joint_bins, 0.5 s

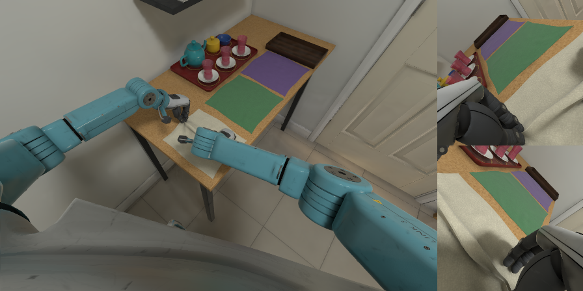R joints 53 -12 -88 62 12 -86 99, 453 94 19, -1 0 -100, 95 -31 -1, 40, tips 15 19 124, 21 74 125, 4 75 126. L joints 38 43 -46 83 51 -47 3, 541 273 38, 0 0 -100, -91 41 0, 0, tips 15 -39 125, 22 -49 125, 4 -45 124. Torso joints 366. Base. Head 15 58. Camera 116 18 607, 51 14 -85, 26 -97 0

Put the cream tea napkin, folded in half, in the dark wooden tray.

127 127 127 125 127 130 128 105 128 128 128 128 128 128 128 128 128 128 128 128 128 128 128 128 1 128 128 128 128 128 128 128 128 128 128 128 128 128 128 128
